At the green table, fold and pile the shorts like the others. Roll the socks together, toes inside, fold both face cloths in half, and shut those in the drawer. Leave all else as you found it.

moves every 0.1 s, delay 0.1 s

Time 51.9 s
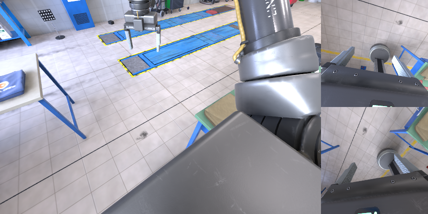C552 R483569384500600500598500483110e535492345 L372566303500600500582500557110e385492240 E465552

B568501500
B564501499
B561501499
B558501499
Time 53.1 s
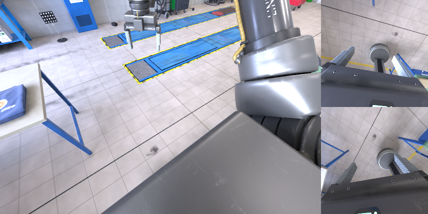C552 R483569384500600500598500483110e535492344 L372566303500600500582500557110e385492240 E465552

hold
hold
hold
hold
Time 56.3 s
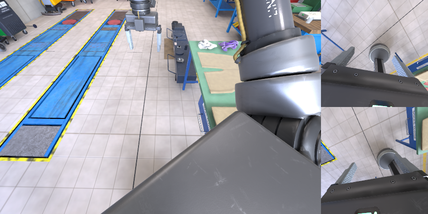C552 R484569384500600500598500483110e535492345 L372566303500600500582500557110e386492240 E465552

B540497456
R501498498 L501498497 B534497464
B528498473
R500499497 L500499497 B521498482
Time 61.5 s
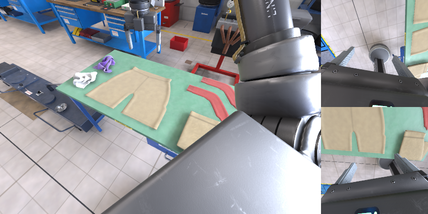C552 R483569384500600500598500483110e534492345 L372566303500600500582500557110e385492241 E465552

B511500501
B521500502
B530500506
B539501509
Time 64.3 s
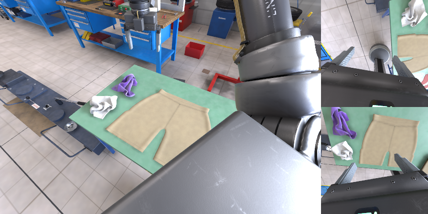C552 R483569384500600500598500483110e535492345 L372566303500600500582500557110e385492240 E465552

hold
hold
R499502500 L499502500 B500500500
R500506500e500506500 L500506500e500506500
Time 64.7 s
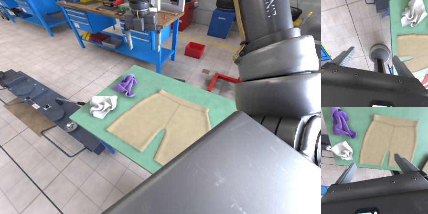C552 R483569384500600500598500483110e534492345 L371566303500600500582500557110e385492241 E465552

R500512500e500513500 L500513500e500513500
R501519500e500519500 L501519500e500519500
R500525500e501522502 L500524500e498523500
R500527500e501524502 L500526500e497524500
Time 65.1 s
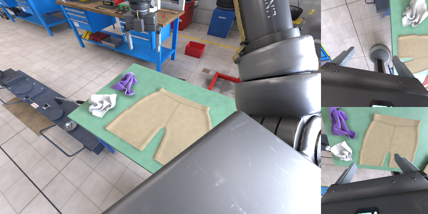C552 R483570384500600500598500483110e534493346 L371567303500600500582500557110e384493241 E465552

R499524500e500523501 L500524500e499523500
R500521500e500522500 L500521500e500521500
R500520499e500521500 L500521499e500521500
R501521499e500521500 L500521499e500521500
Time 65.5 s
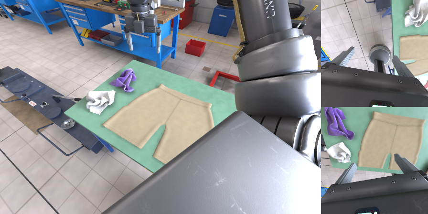C552 R483571384500600500598500482110e535493346 L371568303500600500582500557110e384493241 E465552

R500522500e500522500 L500522500e500522500
R500521500e500522500 L500521500e500521500
R500520500e500521500 L500520500e501521500
R500521500e500521499 L500520500e501521500
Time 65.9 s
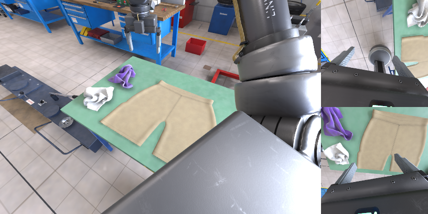C552 R483571384500600500598500483110e535493346 L371568303500600500582500557110e384493240 E465552

R500521500e499522500 L501521500e500522500
R500521500e500521500 L501521500e500522500
R500520500e500520499 L500520500e501520500
R500516500e499519497 L500516500e503519500
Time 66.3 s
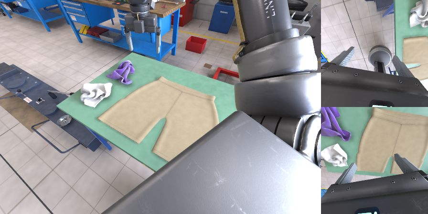C552 R483571384500600500598500483110e535493346 L372568303500600500582500557110e384493241 E465552

R500510499e499514497 L500510499e503513500
hold
hold
hold
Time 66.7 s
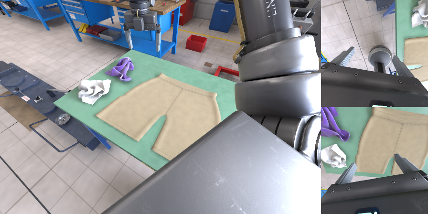C552 R483569384500600500598500483110e534492345 L371566303500600500582500557110e385492241 E465552

hold
hold
R502505504500501500497 L504505504500511500497
R503509507501502500500 L509510508500522500495
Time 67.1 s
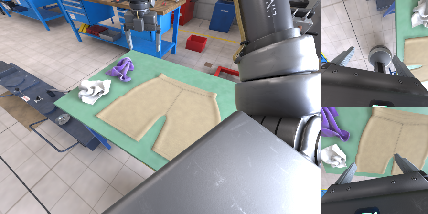C552 R483570384500600500598500482107e535493346 L372566303500600500585500553110e385492241 E465552

R504512509501502500500 L511512510500527500500
R504512510501502500495 L511512511500527500494
R504511510501502500500 L511512510500527500500
R503510509501502500497 L511512509500527500497
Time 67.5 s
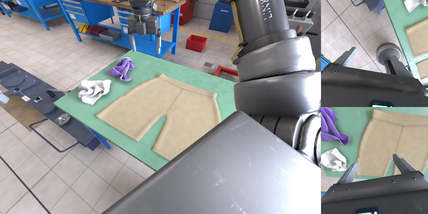C552 R485574388500600501598500479102e535496348 L376571307500600500599500517102e386493244 E465552

R503511508501502500500 L511512509500527500500
R504512509501503501497 L511512509500527500500
R504511509501503501500 L511512510500526500500e500507509
R504511509501502500500 L511511510500526500495e497511510
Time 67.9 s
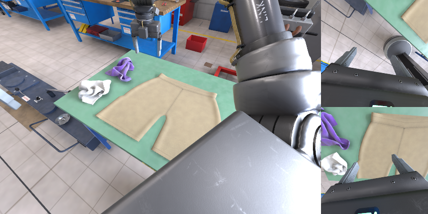C552 R486579392500600503597501476096e536499351 L381576311500600500598500478099e388495248 E465552

R503511509501502500500e501511508 L510512510500527500500e500509510
R503511509501502500495e502513509 L509512509500527500497e503506509
R504511509501502500500 L511512509500527500500e502508510
R504511509501502500497 L512511510500527500500e501509510
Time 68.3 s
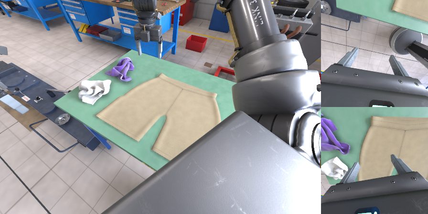C552 R488584396500600504596501473091e537503354 L385581315500600500582500443091e388499253 E465552

R503511509501502500500 L511512509500527500500e504506510
R503511508501502500500e502511507 L511512509500527500495e504506510
R503511508501502500500 L511512509500527500500e503508510
R504511509501503501495 L511511510500527500497e501511511
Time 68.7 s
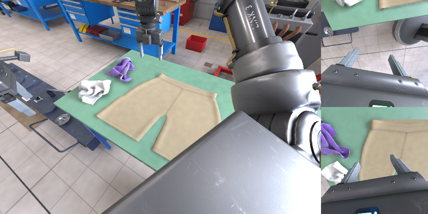C552 R489588399500600505595501470088e537507356 L390586319500600500554500416086e390502257 E465552

R504511509501503501500 L511512510500527500500e504509511
R504511509501502500497 L510512510500526500497
R503511509501502500500 L510512509500526500500
R503511509501502500497 L511511510500527499500
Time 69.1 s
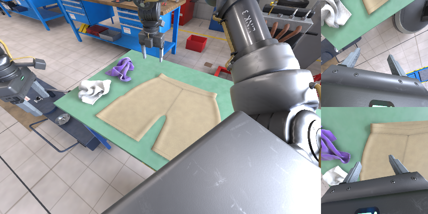C552 R491593403500600506594502467080e537510358 L394591324499600500519500402080e392505262 E465552

R504511509501502500500 L511512509500527499500
R504511509501502500500 L511512510501527500495e505508510
R503511509501502501500e503512506 L510512510501527500500e505508510
R503511509501502501495e503514507 L510511509500526500497e506509510
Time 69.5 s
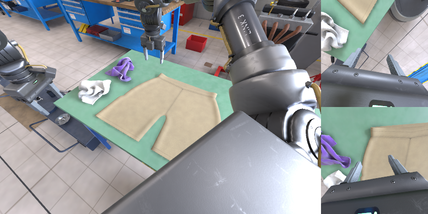C552 R492597407499600507593503464077e537514360 L399596328500600500479500402075e395507266 E465552

R504511509501503500500 L510511509500526500500e508508511
R504511509501503500497 L511512510500527500497e507509511
R503511508501502500500 L511512510500527500500e507510511
R503510508501502500500 L511511510501527500500e505511510
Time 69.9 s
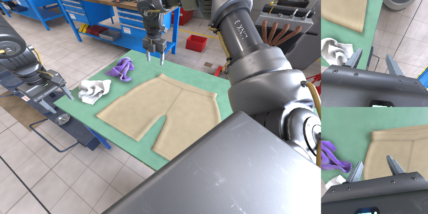C552 R493602411499600509592504461069e537519362 L403601332500600500444500417069e398511271 E465552

R504511509501502500500e502512504 L511512509501527500500
R503511509501502501495 L510512509500527500495
R504511509501502501500 L510512509500527500500e509510511
R504511509501502500497 L511511510500527500497e508511510
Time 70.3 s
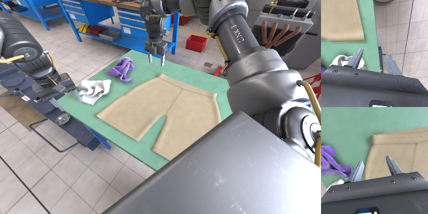C552 R495607414499600510591505458064e537523363 L407606336500600500417500445064e402515275 E465552

R504511509501502500500 L511512510500527500500e509511510
R502511508501502500497 L511512510500527500500e509512510
R503510509501503500500e500513503 L511512509500527500500
R504510509501503500500e500514504 L511511509500527500495e510510509
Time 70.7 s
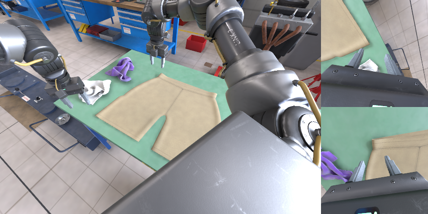C552 R496611418499599511589506455058e537527365 L412611340500600500402500480061e406519280 E465552

R504511509501502501500 L510511509500527500500e508513509
R504511509501502501495 L511512510501527500497e509514510
R503511509501502500500 L510512510501526500500e510513509
R503511508501502500497 L511512509500526500497e511514509
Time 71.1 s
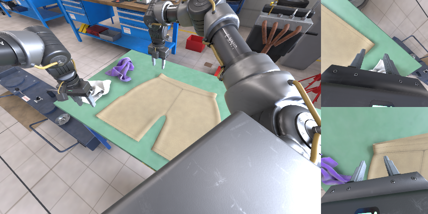C552 R498616422499599512588507452053e536532366 L416616344500600500402500519053e410525283 E465552

R503511508501502500500e498514503 L511511509500527500500e512514509
R503510509501502500500e499514503 L510511509500526500500e511514508
R502507506501501500500 L506507506500516500500e507509505
L502503502500506500500e502505502
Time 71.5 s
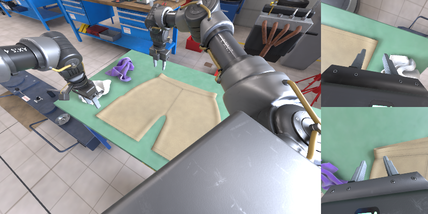C552 R499620425499599513586507450050e535537366 L420620347500600500413500549050e413529286 E465552

R500499499
hold
hold
hold
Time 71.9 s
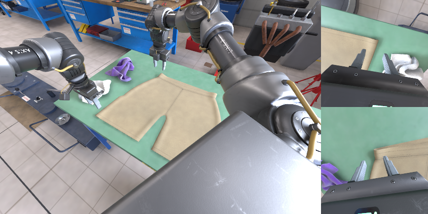C552 R499620425499599514586508450050e535537367 L420620347500600500414500551050e414530287 E465552

R499511500500501498500 L501511499
R498521499501501495500 L502521497
R496527498501500493500 L502528496
R496525499501500493500 L500526497e494521502
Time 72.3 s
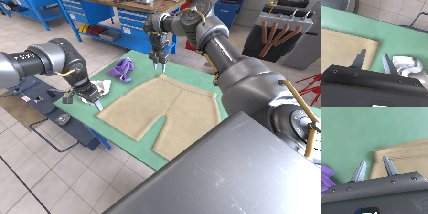C552 R498627425505599515586503450050e530542366 L421627346500600500414500550050e413535287 E465552

R498519499 L501520498
R500512500e494514499 L501512499
R501508500 L501508500
R501508499 L501508500
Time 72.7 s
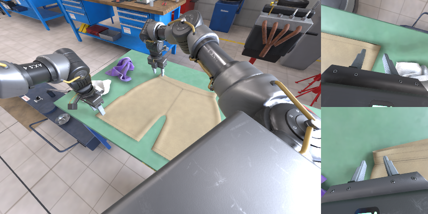C552 R498633425508599515586500450050e526548366 L421634346500600500414500550050e412540288 E465552

R500509499 L500509500
R499508500 L499508500
hold
hold
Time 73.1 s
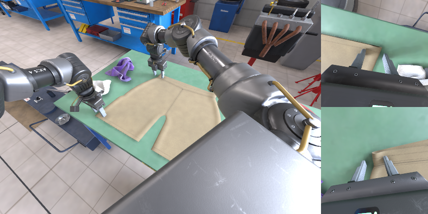C552 R498636425508599515586500450050e526550366 L421637346500600500414500550050e412542288 E465552

hold
hold
R500502500 L500502500
R500504500 L500503500
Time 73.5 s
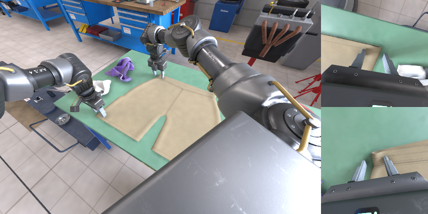C552 R498636425508599515586500450050e526550366 L421637346500600500414500550050e412542289 E465552

L500503499
hold
hold
hold
R501503500500500500494 L501502500500500500494
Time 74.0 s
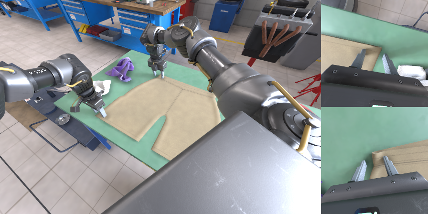C552 R498636425509598515586500450050e525550366 L421637346500600500414500550050e412543289 E465552

R501503499500500500488 L501502500500500500488
R502502499 L502502499
R501503500500500500494 L502502499500500500486
R501503500
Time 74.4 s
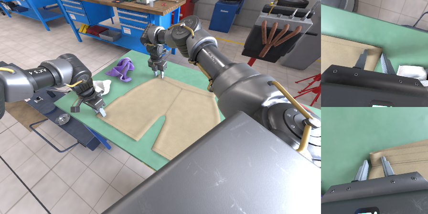C552 R499636425509598515586500450032e526550366 L421637346501600500414500550032e411543289 E465552

R501502500500500500494 L501502499500500501494
hold
R501503500500500501494 L502502499500501500494
R502502500 L502502499
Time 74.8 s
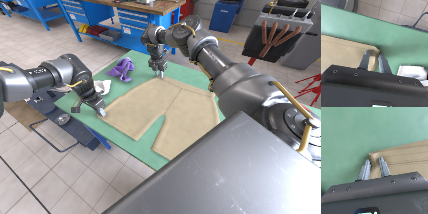C552 R499636424509598515586499450021e527549367 L422637346500600500414500550021e411542289 E465552

R502503500500500500494 L501502499500500500494
R502503499 L501502499
R502503499500500500493 L501502499500500500493
R503503499500500500493 L502502499499500500493
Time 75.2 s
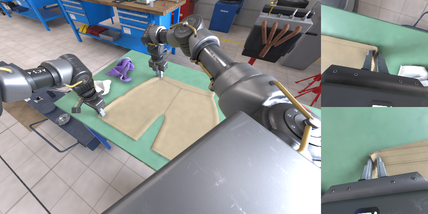C552 R500636424509598515586500450008e528549367 L423637345500600501414500550008e411542288 E465552

R503503499 L503502498499500500495
R503503500500500500495
hold
hold
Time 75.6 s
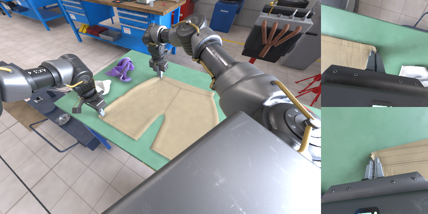C552 R500636423509598515586500450004e530548367 L423637345500600500414500550003e411542288 E465552

hold
hold
Le498506500
Le497511500
L500503500500500500500e494516499
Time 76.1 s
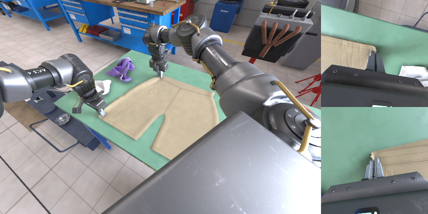C552 R500636423509599515586500450004e530548367 L423637345500600500414500550003e410544288 E465552

L500502500e494519499
Le495520500
R502500501 L500498500
R502493501501500500500 L501486499
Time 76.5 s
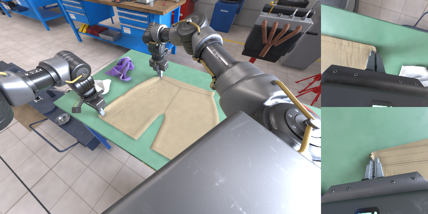C552 R501636423509599515586500450004e530548367 L424636345500600500414500550003e409550288 E465552

R502485500503500500500 L502473498e500475498
R502478499504500501500 L504465497e501466497
R503477497503500501500 L507466495e503464496
R506478497503500501500 L509467495e503464494
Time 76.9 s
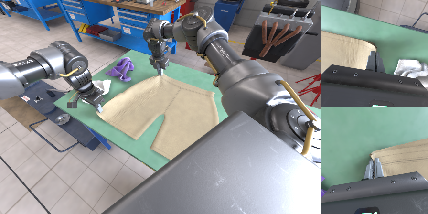C552 R501629423508598519586503450004e536542368 L425624344500600500414500550002e409538287 E465552

R507480496503500500500 L510469493e503468494
R508481495503500500500 L512469492
R509480495 L515470491e504474494
R510481494502500501500 L517471490e506473493
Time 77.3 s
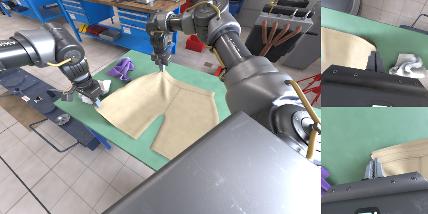C552 R505621421508597523587505450004e544536368 L430612341500600500414500550003e410526284 E465552

R512482493503500501500 L519472488
R513483492503500501500 L521473487e506476493
R514483492503500500500 L523474486e509474492
R515484491503500500500 L524476486e510476493
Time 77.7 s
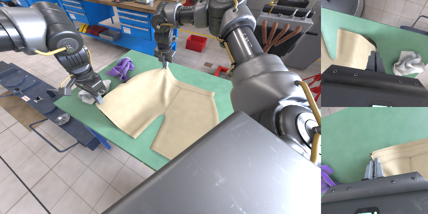C552 R510613418507596527586508450004e553531367 L439600335500600500414500550003e412515280 E465552

R516485490503500500500 L526477484
R517486490503500501500 L527478484
R518488490 L529480483
R518488490502500500500 L530482482
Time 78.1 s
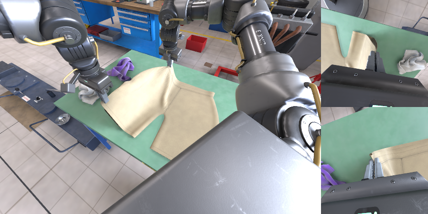C552 R517608414506595530586510451004e564528365 L450591329500600501414500550003e416508278 E465552

R519489489503500500500e524492493 L531484481e509493498
R520490488504500500500e525489491 L532485481
R521491487503500500500e525488490 L533487480
R521492487502500501500e525493491 L534489480
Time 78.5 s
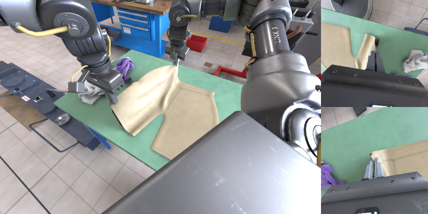C552 R525603409506594535587513452004e574524362 L463585321500600501414500550002e420504277 E465552

R521494488502500501500 L534491480
R521496488503500500500 L535493479
R522497487503500500500 L535495479
R522498487503500500500 L535497478
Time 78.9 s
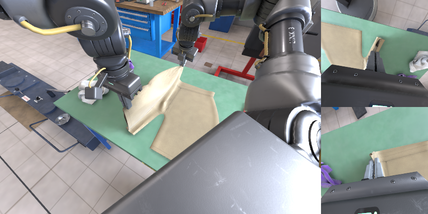C552 R534602404505592538586515452004e585524358 L478582313500600500414500550003e427502277 E465552

R522498487503499501500 L535498479
R522500487503499501500 L536501479
R519501489 L532502481e520505507
R511501493501500500500 L519501488e512506506
